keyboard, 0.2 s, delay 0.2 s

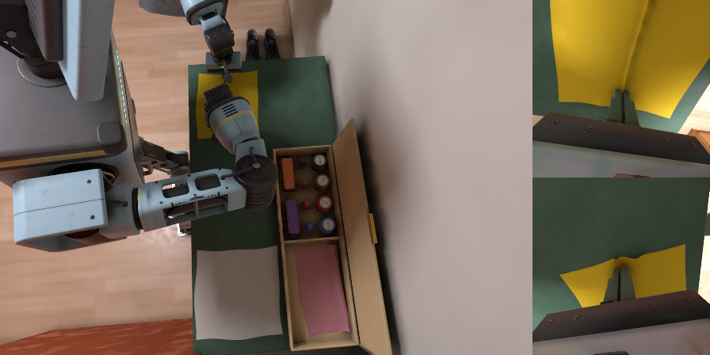R -128 1026 450, 0 100 0, -100 0 -3, 2. L -136 1026 645, 0 100 0, -100 0 -2, 2. Base. Camera 1039, 0 96 27, 100 0 0

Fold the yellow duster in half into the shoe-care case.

R> d1 r14 x2 L> r14 e1 x2
